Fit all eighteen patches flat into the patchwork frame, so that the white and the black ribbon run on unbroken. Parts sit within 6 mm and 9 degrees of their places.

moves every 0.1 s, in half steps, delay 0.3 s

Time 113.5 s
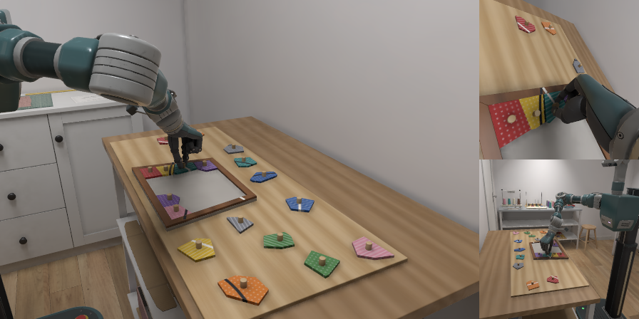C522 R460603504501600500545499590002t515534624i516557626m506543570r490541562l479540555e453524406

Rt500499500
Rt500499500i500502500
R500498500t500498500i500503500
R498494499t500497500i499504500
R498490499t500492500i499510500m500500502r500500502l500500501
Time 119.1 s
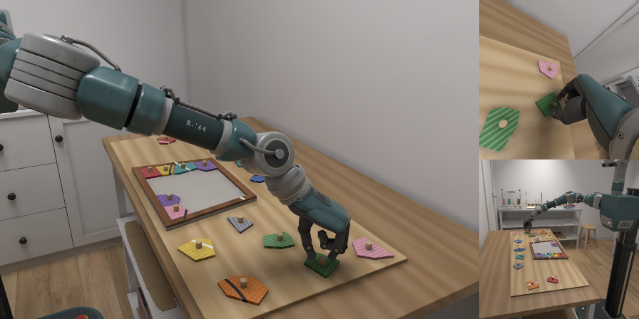C522 R535603395501600501600499492008t515530625i515564626m506543574r490540566l478539560e435521381

Rt500503499i500497499
Rt500505498i500495498m500500499r500500498l501500499
Rm500500497r500500497l501501498
Rr500500497l501500497
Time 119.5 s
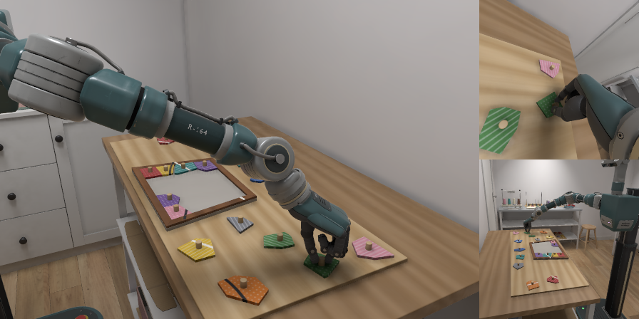C522 R535605395501600501600499492001t515534625i516558627m506543574r490540566l478539560e436522382

Rm500500497r500500497l500500498
R495496502
R495490502
R495480502
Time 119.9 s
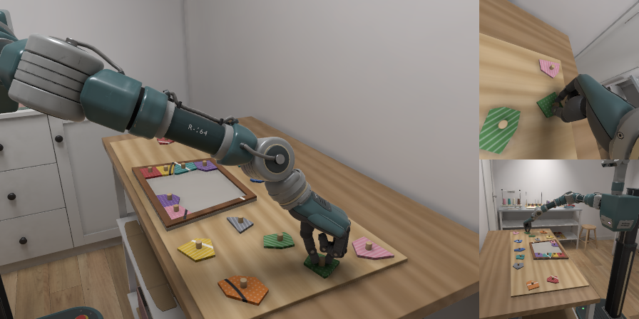C522 R535605395501600501600499492001t515535625i516558626m507543571r490540563l479539557e436522382

R493466506500498500500
R487452514500492500500
R471446529500480500500
R453446545500466500500
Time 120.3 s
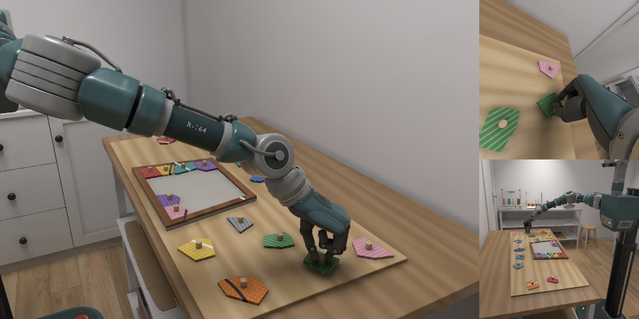C522 R535602395501600501600499492001t515535625i516558626m507544570r490540562l479539556e435521380

R433458566500448500500
R417474581500432500500
R408490592502424501500
R403498597501420503500
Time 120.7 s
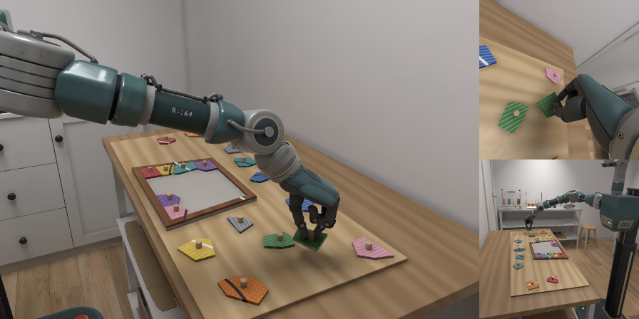C522 R527592403501600501599499514001t515535625i516558626m507544570r490540562l479539556e427520374

R401500598501418503500
R400500599499418502500
R400500599502418501500
R402500600501418503500
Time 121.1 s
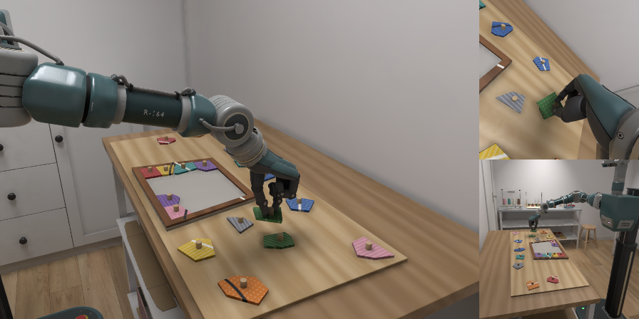C522 R511591419501600500582499557001t515535625i516558626m507544570r490540562l479539556e422520369

R402500598501418503500
R402500600501418503500
R401500598501420503500
R401500598501420503500
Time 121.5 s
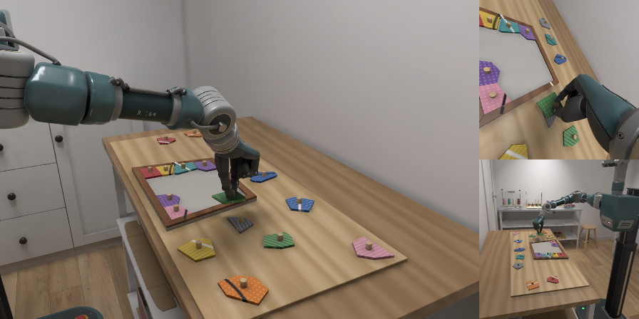C522 R490591441501600500532500595001t515535625i516558626m507544570r490540562l479539556e422521370

R401500598499418502500
R402500598500418500500
R404502595500422500500
R408504590501426503500
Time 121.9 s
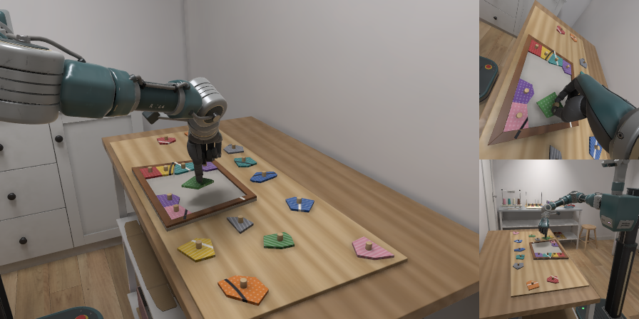C522 R471591460500600500477500597001t515535625i516558626m507544570r490540562l479539556e431521376

R420512580501434503500
R432520568502444501500
R450530547500460500500e549468571
R466534531500474500500e535466558
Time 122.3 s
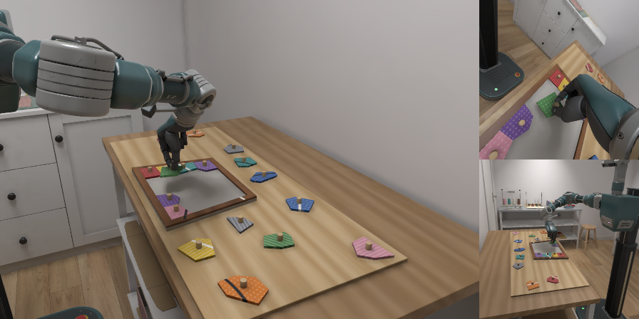C522 R455591476500600500435500576001t515535625i516558626m507544570r490540562l479539556e441523386

R486530516
R489524506500496500500
R496510500
R497502501
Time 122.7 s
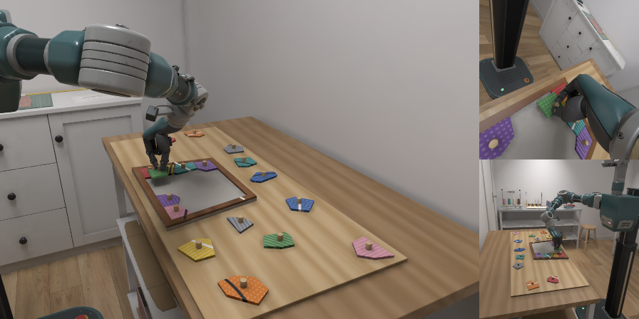C522 R446598486500600500418500557001t515535625i516558626m507544570r490540562l479539556e451521402

R499500502500500500500
hold
hold
hold
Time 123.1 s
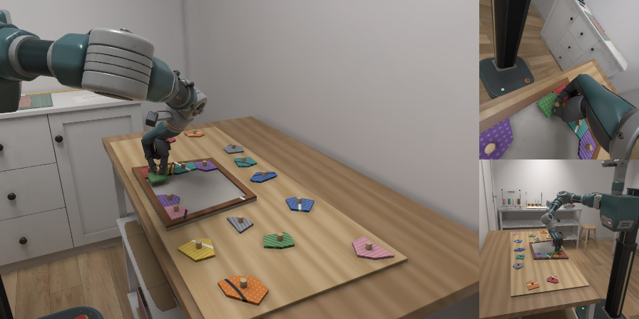C522 R446600485501600500417500556001t515535625i516558626m507544570r490540562l479539556e451521402

hold
hold
hold
R498500499
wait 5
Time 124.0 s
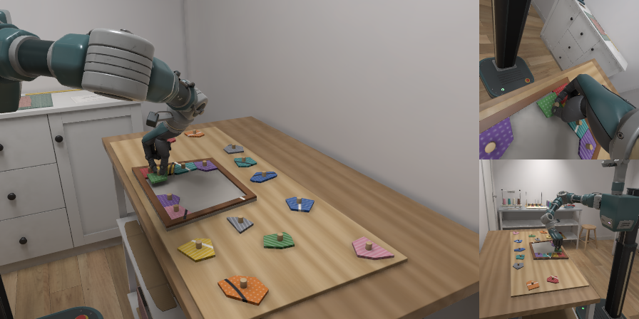C522 R446600485500600500417500556001t515535625i516558626m507544570r490540562l479539556e451521402

hold
R497500501
R497504501501498503500
R498506499500496504500
R498508499
R497506501
R495506502
R493506501
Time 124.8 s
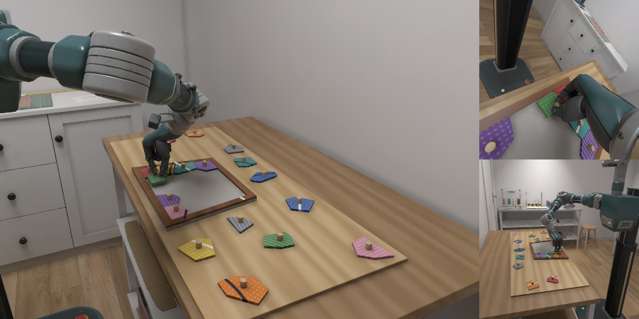C522 R446601485498600500416498555001t515535625i516558626m507544570r490540562l479539556e451522403

R490506502
R489504504
hold
R495500502
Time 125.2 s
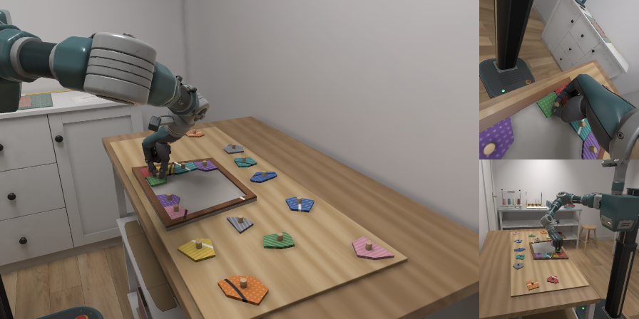C522 R445603485498600500416499555001t515535625i516558626m507544570r490540562l479539556e451523403

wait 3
R497502501t500502499i500498499
Rt501500500i500500501
R497502501t500499500i500501500
Rt500498500i500502499
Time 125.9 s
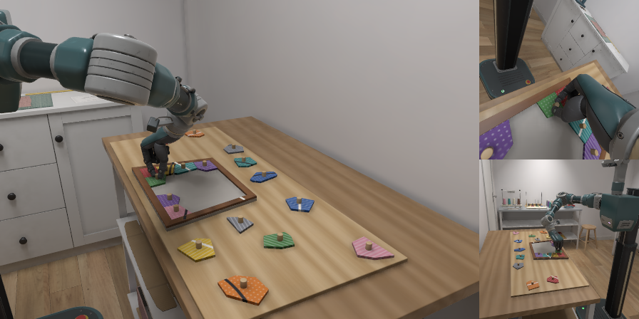C522 R444603486498600500416499555001t515535625i516558626m507544570r490540562l479539556e452523403

R497498501t500498500i500502499
R497494501t500497500i499503500
R497488501t500493500i499509500m500500502r500500502l500500501
R497482501t500489500i499513500l500500502
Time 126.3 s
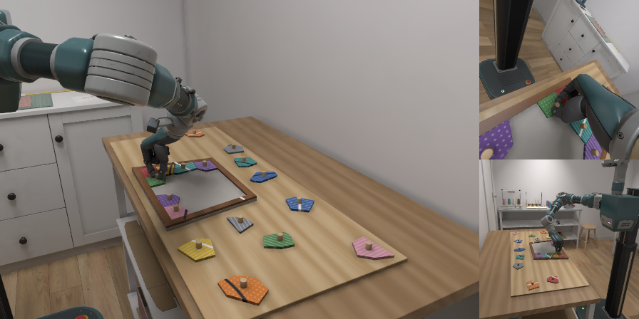C522 R444603486498600500416499555004t515533625i516559626m507543570r490540562l479539556e452524403

R499472497t500492500i500510500m500500502r500500502
R503460493500504500500m500500502r500500502l500500502
R512454473500510500500r500500502e482478463
R524456452498518499500m500500502e467480443
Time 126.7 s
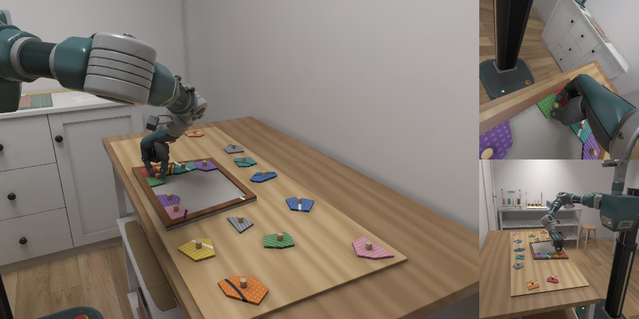C522 R444601486498600500416499555018t515524625i515570626m507543572r490540564l478539558e451522402

R536468426498524499500e452486427
R545480411501530498500e439496417
R551492398500536500500e431502416
R555496393498538499500e429506424
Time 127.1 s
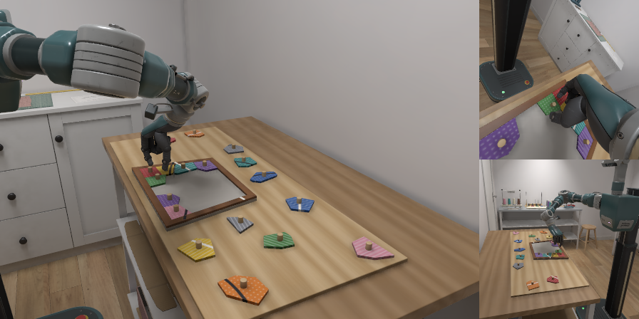C522 R447593480499600500420499560022t515521625i515573626m507543574r490540566l478539559e448519396

R557500390498538499500e431506434
R557498390498538499500
R557498390498540499500
R557500390498538499500
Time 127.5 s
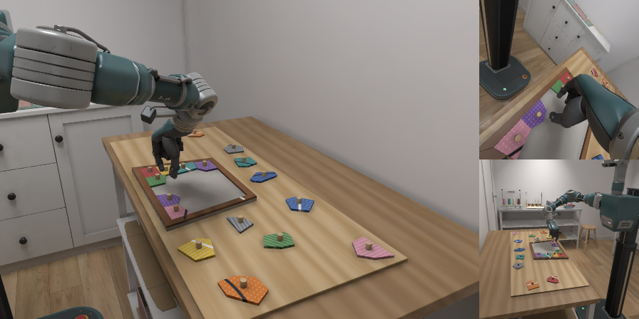C522 R459591458499600501439499579022t515521625i515573626m507543574r490540566l478539559e431519376

R557500390498538499500
R557498390498538499500
R557498390498538499500
R557498390499538497500
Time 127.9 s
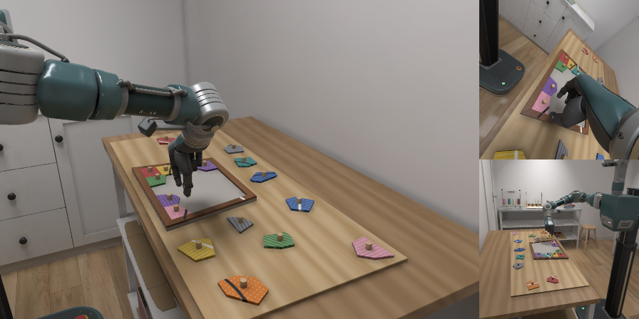C522 R470591435499600501462499593022t515521625i515573626m507543574r490540566l478539559e420521368

R557498390499540497500
R555498389496538498500
R553500394498536499500
R549504402498534499500
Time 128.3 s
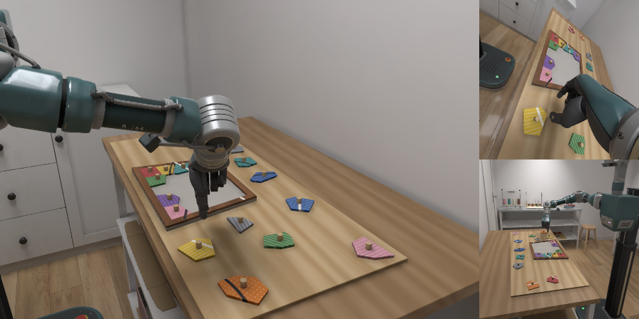C522 R481591416499600501485499599022t515521625i515573626m507543574r490540566l478539559e415521366

R543512414498530499500
R535520428496526498500
R524528452498518499500
R514532469498512499500
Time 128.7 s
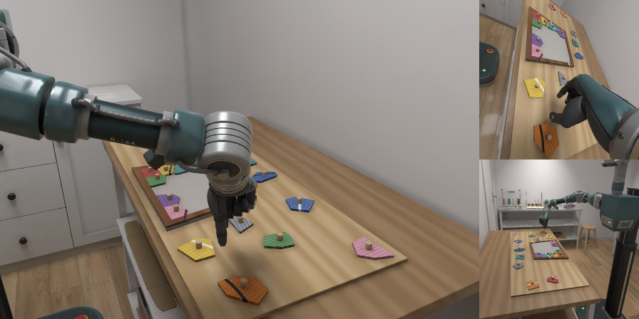C522 R493591391500600501513499599022t515521625i515573626m507543574r490540566l478539559e417521366

R507526485
R501518494
R497508501
R497502503
